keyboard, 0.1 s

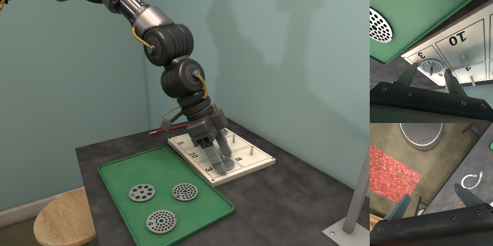R -96 137 -33, 0 100 0, 30 0 95, 110. L 82 325 502, 44 89 -13, 30 0 95, 68. Camera 356, -1 42 91, 100 3 0

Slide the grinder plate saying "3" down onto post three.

L> r9 s1 z5
